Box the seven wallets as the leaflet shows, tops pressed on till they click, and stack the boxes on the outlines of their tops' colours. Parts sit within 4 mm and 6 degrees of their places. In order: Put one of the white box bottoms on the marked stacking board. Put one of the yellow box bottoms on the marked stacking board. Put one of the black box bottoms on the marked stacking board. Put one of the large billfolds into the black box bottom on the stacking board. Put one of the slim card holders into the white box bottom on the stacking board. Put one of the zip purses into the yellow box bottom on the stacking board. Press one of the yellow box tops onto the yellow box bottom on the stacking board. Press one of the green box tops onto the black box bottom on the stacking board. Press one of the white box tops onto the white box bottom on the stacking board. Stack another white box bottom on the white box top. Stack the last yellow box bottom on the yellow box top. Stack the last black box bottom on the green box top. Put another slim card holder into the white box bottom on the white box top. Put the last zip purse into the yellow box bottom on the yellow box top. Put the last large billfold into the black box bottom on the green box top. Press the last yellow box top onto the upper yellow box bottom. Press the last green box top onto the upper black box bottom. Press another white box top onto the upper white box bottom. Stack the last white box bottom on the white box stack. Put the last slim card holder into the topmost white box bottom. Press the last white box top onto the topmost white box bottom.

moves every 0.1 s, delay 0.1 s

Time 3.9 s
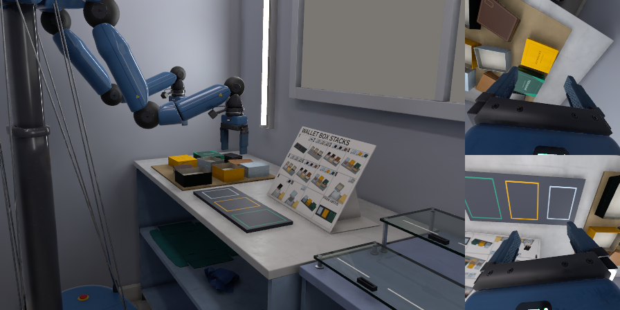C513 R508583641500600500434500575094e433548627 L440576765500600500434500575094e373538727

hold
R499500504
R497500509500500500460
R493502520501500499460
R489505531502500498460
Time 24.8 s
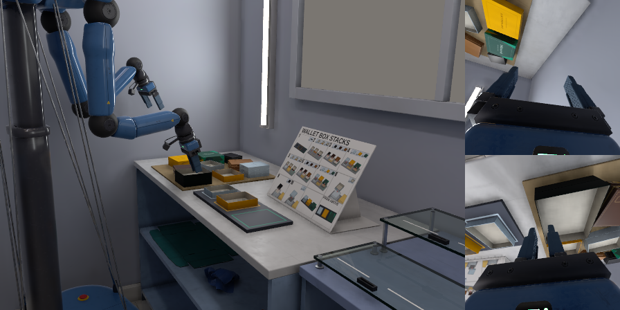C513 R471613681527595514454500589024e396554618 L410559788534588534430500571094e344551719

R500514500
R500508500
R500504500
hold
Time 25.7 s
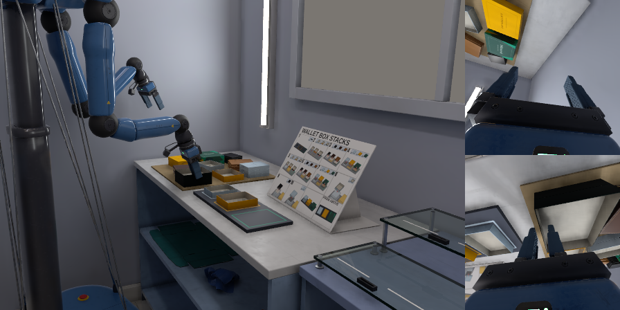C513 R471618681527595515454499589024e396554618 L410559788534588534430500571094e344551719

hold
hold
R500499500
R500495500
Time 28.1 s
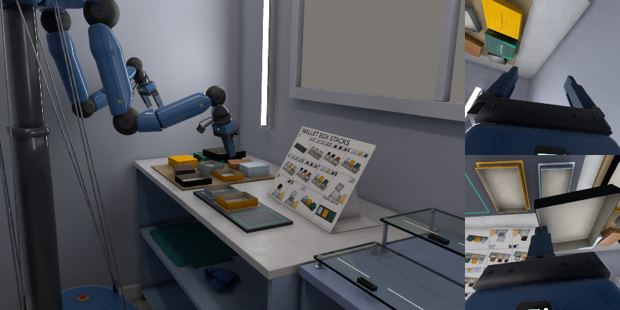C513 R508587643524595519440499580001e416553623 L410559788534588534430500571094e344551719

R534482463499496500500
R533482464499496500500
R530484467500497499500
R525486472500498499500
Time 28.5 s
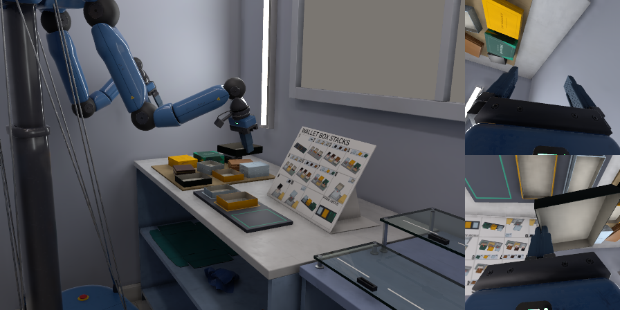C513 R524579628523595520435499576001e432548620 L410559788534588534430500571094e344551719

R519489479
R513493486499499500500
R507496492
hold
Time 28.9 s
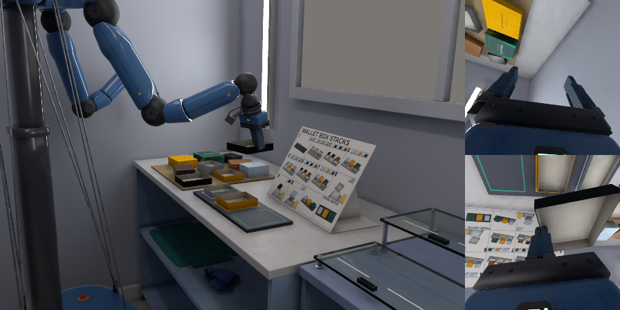C513 R531576620523595521434500575001e442544616 L410559788534588534430500571094e344551719

hold
hold
hold
B500500499
B504497490
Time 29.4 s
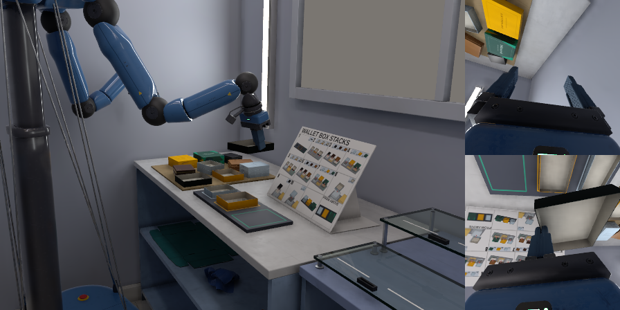C513 R532575619523595520434500575001e443543616 L410559788534588534430500571094e344551719

B510493473
B516488456
B519485446
B521483442
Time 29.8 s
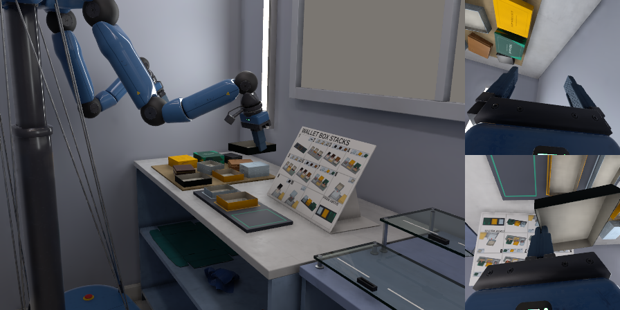C513 R533574606525595518440500580001e444543609 L424559783537587531435500576094e354551720

R502502498501500500500 B519485446
R499499499 B515489458
B508494475
hold
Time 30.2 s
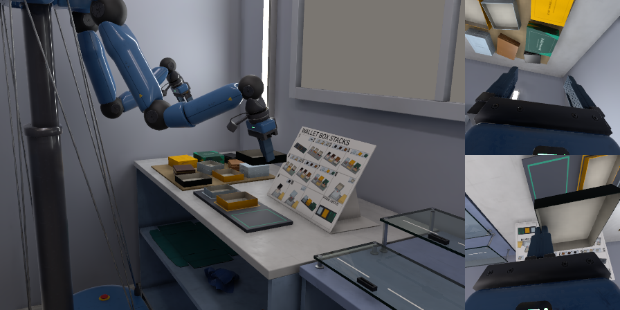C513 R537576577527595515453499588001e448543595 L457559769541588525448499585094e376551718

hold
hold
hold
hold
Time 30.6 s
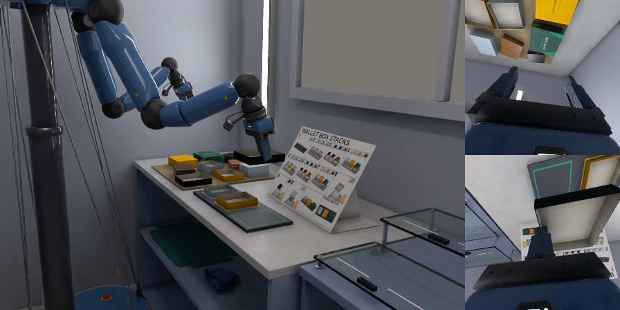C513 R534575575528595514454500589001e447543594 L457559768542588524449500586094e377551718

hold
hold
hold
hold
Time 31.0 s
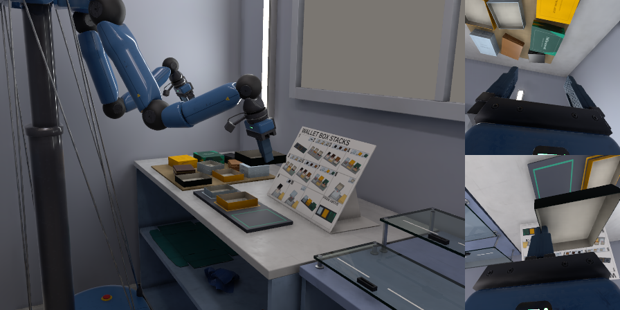C513 R535576575527595515454499589001e447543594 L458559768541588525450500586094e377551718

hold
R500501500 L500501500
R501506500e500505500 L501505499e500505500
R501512499e500512500 L501511499e500512500
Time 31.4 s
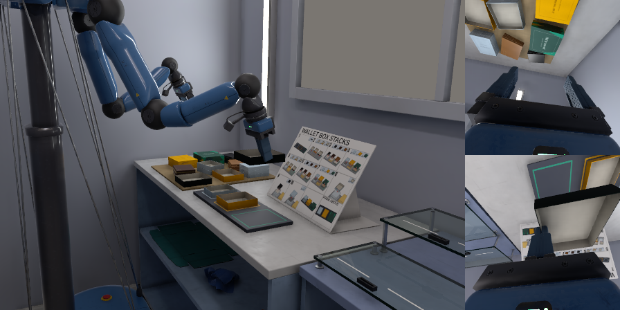C513 R535575575528595514454500589001e447543594 L458559768542588524449500586094e377551718

R500517500e500518500 L500517500e501518500
R499521500e500521500 L499521501e499521500
R499525500e499522500 L499526501e498522499
R500525500e499521500 L500525500e498522499
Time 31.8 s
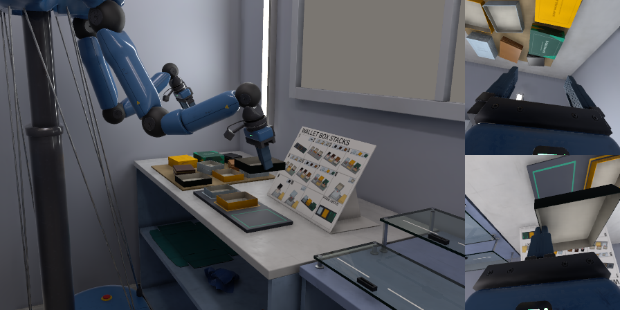C513 R535583575527595515454500589001e447550594 L458566768541588525450500586094e377558718

R500522500e500521500 L500522500e499521500
R500519500e500521500 L500520500e500520500
R500519500e500520500 L500520500e500520500
R500520500e500520500 L500520500e500520500
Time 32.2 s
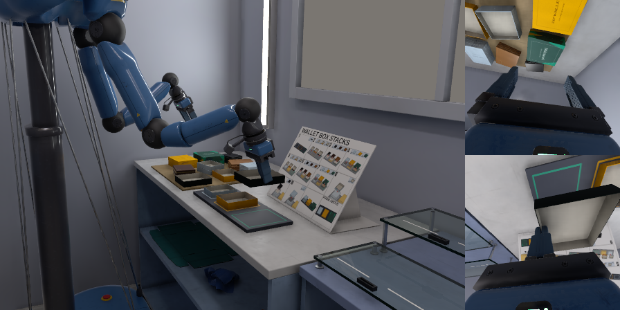C513 R535593575527595514454500589001e447560594 L458577768542588525450500586094e376568717

R500520500e500520500 L500520500e500520500
R499518500e500520500 L500518500e501520500
R499519500e500520500 L500519500e500520500
R500519500e500520500 L499519500e500520500
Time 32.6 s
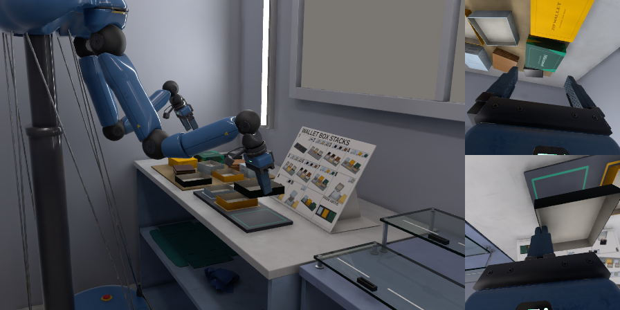C513 R535602575528595514454500589001e447569594 L458586768542588525449500586094e377577717

R500519500e501520500 L499519500e500520500
R500519500e500520500 L500519500e501520500
R500519500e500520500 L500519500e500520500
R500517500e501520500 L500517500e501520501
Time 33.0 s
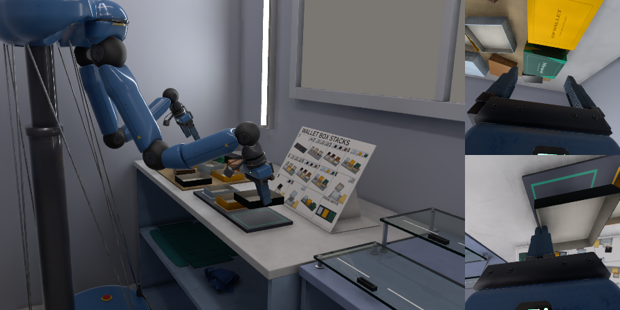C513 R535611575527595514454500589001e447578594 L458594768541588525449500586094e377586717

R500512500e502518499 L500512500e503518502
R500505500e501510499 L500506500e502510501
hold
hold
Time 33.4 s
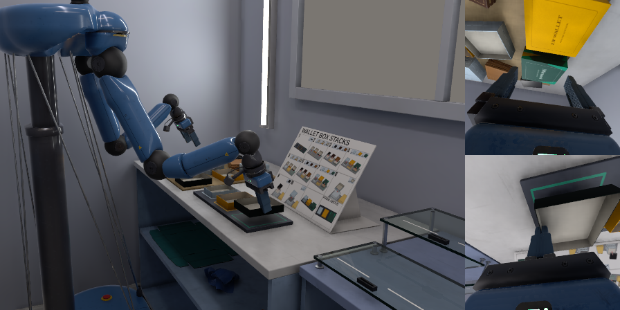C513 R535616575527595514454500589001e447585594 L458600768542588525449500586094e377593718

R499501500
hold
hold
R500503501
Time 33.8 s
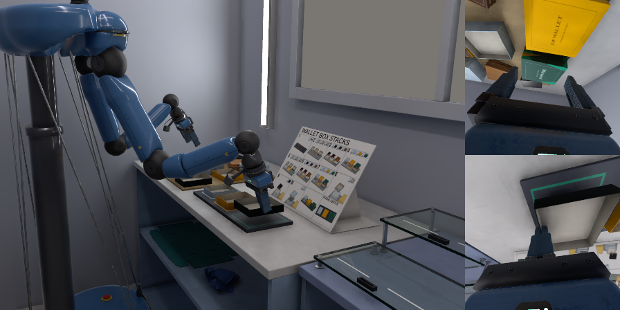C513 R535616575528595514454500589001e447584594 L458600768542588525449500586094e377592718

R500507502500499500500
R500512502
R501515501
R500513501
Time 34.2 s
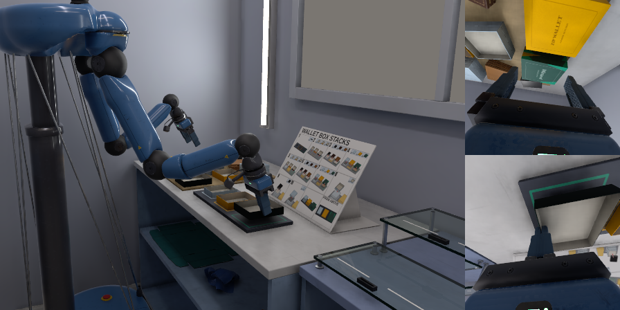C513 R535619576527595515454500589001e447585594 L458600768541588524449500586094e377592718

R500509500499500500515
R500504500
hold
hold
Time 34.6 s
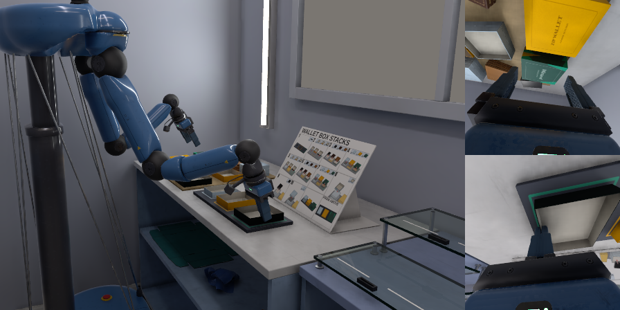C513 R535623576527595514454500589001e446585595 L458600768541588525450500586094e377592718

hold
hold
R500493500 L506500499500501500500
R499485501 L515500499499502499460
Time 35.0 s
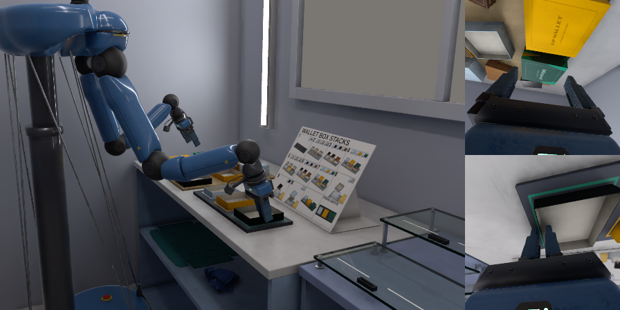C513 R535623576527595514454500589016e446585595 L458600768541588524450500586094e377592718

R499474507 L529501498497505498460
R499468516501500500517 L541502497495508496460
R499474532502501500500 L549502497493510495500
R497485547503501500500 L554502496492513494460
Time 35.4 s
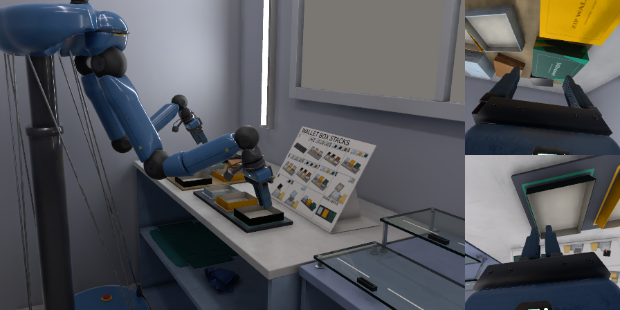C513 R535612581528595515454500589016e447585595 L472601767547587516458506590080e384590721

R496493555503501500500 L556501495491515494460
R496496556503502500500 L555501494491515494500
R496497556504502499500 L554502494491514494500
R496498555505502499500 L552504495492513495500
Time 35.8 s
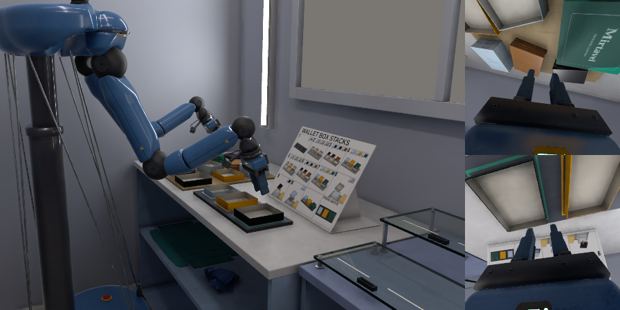C513 R532609604528594517456496590033e445587603 L497602766555583494479521595033e398582730

R496498555505502499500 L545508496494510496500
R496498555504502499500 L536513497496506497500
R496498556505502499500 L521516498498503498500
R496497556505502499500 L508515500499501499500
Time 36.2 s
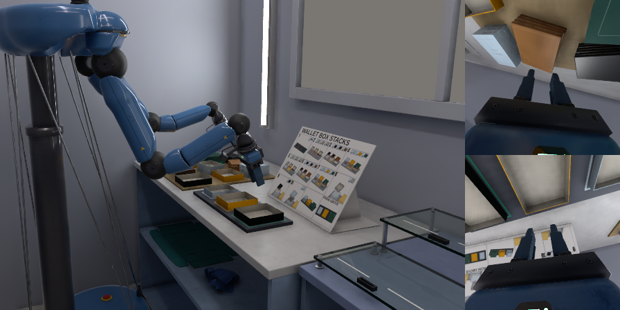C513 R530608629531593522459492591033e441589610 L515606765557580480492530595033e412571737

R496497555505502499500 L501510501
R496497555505502498500 L500504501
R496497556505502498500 L499501500
R496498556505501499500
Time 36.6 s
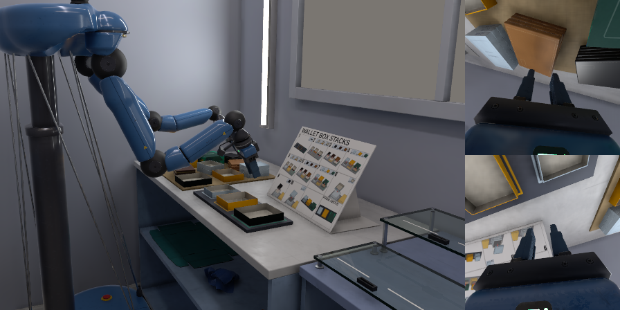C513 R528607653533590528462486592033e439589617 L516610765557579479493530595033e413569737

R496497555505502498500
R496497555505502498500
R497497555505502498500
R497496555505502498500
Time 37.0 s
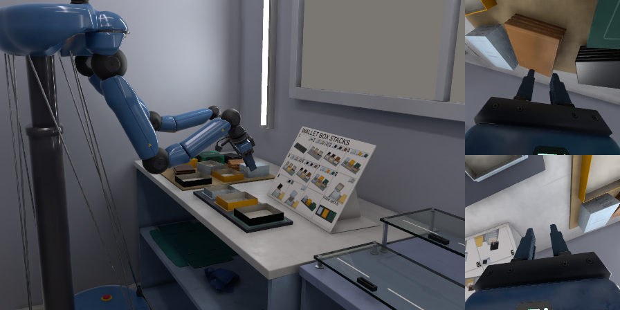C513 R526606678536587533465480591033e439588625 L516610765557579479493530595033e413569737

R496497555505501498500
R496497556505501498500
R496497555504502498500
R497496555504502498500
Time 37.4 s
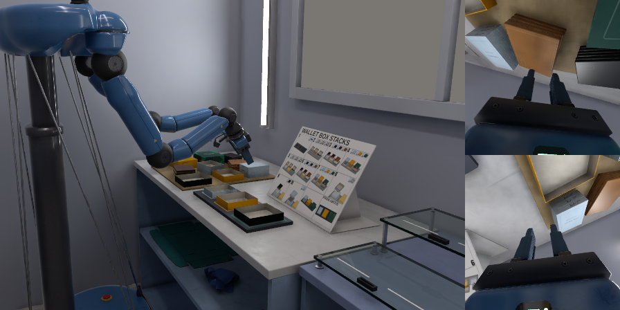C513 R523605702539584537467475591033e441585634 L516610765557579479493530595033e413569737

R497496555504501498500
R496497555503501498500
R496498555503501498500
R497500553503501498500
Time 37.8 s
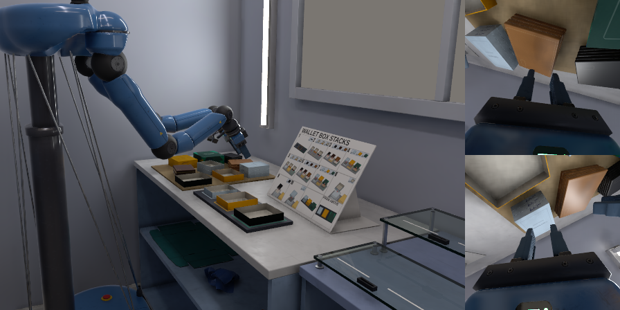C513 R521604727542581540468472590033e443579646 L516610765557579479493530595033e413569737

R497504547
R497509538502500499500
R498514522
R500516508
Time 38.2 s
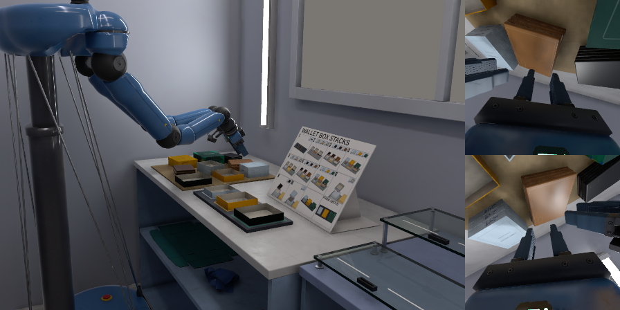C513 R519607746544579542468469590033e445571658 L516610765557579479493530595033e413569737

R501510501
R501504499
R500501499
hold
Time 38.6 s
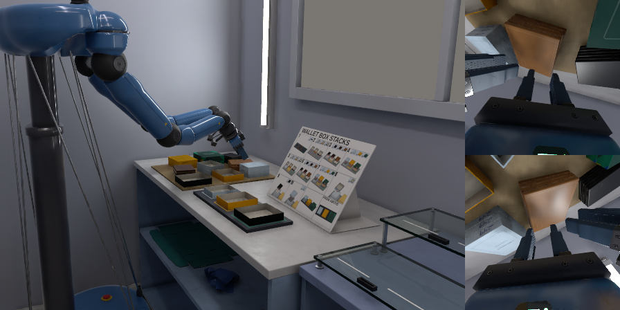C513 R519610747544579543468469590033e445571659 L516610765557579479493530595033e413569737

hold
R501504499500501500500 L501503499
R501508498 L501507499
R501512498 L501511499
R501514499 L500513499
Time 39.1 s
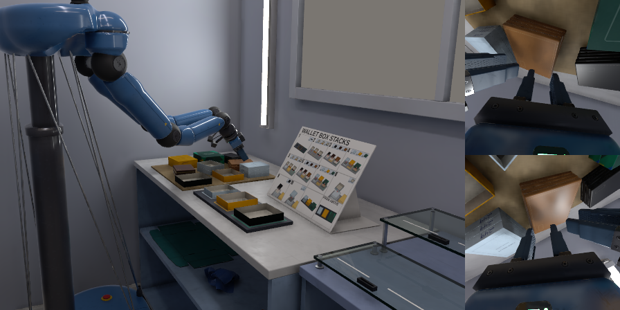C513 R520612747544579542469469590033e445571659 L516612765557579479493530595033e413569737

R501511499 L500510500
R500506500 L500506500
R499503501 L500502498501500500500
R499500504 L500500496
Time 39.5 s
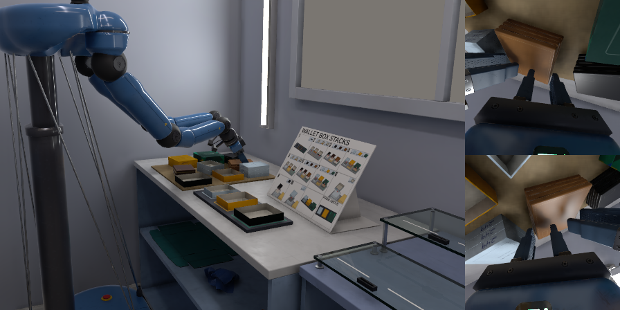C513 R520617746544579542469469590033e445571658 L516616765557579479493530595033e413569737

R499499506 L501500494
R498499506 L501499494
R498495505500500500500 L501495494
R498489505 L501490494
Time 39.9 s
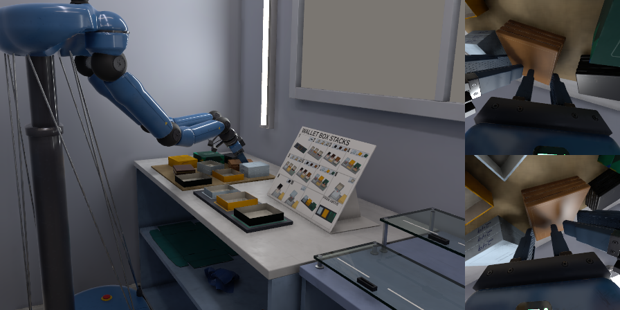C513 R520617748545579542469470590034e445570660 L516616764557580481492529595035e413570736

R499484505 L500487494
R499483504 L500487494
R499488504 L500492494
L501497494
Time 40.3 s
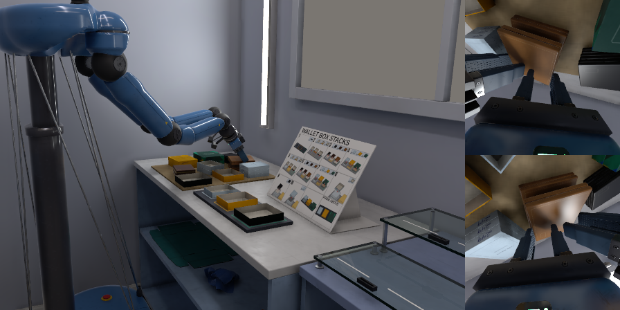C513 R520613748545580541469471591035e445569660 L516611764557580481492528596035e413570736

L501500495
R499497505
hold
hold
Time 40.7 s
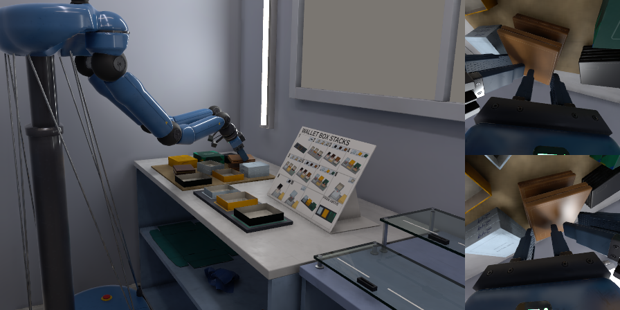C513 R520612748545580540469471591035e445569660 L516610764557580481492528596035e413570736

R498492504 L501495494
R498487504 L500490494
R497480501 L499482491
R494474496 L496477486
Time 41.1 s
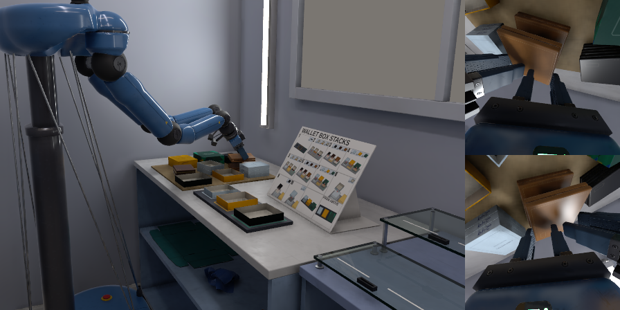C513 R520610748545580540469471591035e445569660 L516608763557580481492528596035e413570736

R487476483504499502500 L489478473500501502500
R480483470506499504500 L482484460502501504500
R476490461507500505500 L479489452503501505500
R475493459508500505500 L478493449504500505500
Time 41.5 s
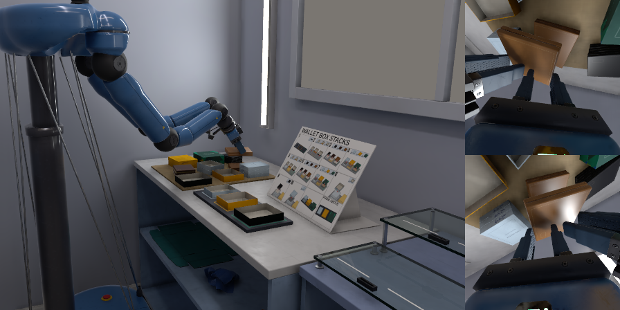C513 R515601739542580543470468590035e442576653 L512600755555582484491525596035e411574731

R475497459508499506500 L477496449504500506500
R476499461507499506500 L477499451503501506500
R479502467506499505500 L481502457502501505500
R482504474505500504500 L484505464501501503500
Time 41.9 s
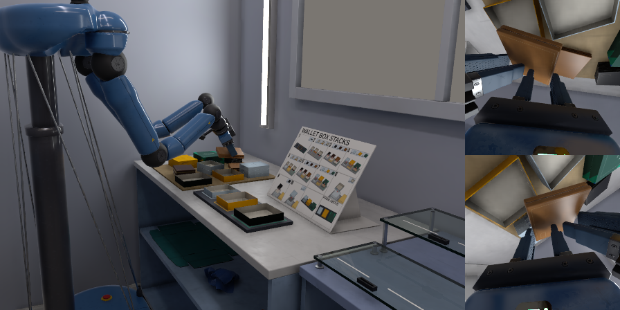C513 R506600719536579549473458587035e434586638 L502597735548587491489516598035e405581720

R487507483504500502500 L489509474500501502500
R492508492503499501500 L493511483
R496505499 L497507489
L499504493
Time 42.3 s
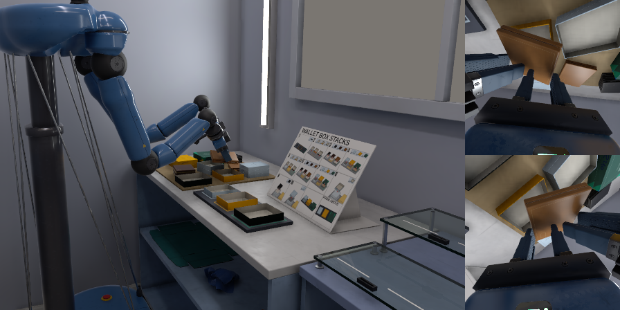C513 R500604710533579552475454585035e428591629 L497600725545589494489513599035e401584714

hold
L500502495
hold
hold
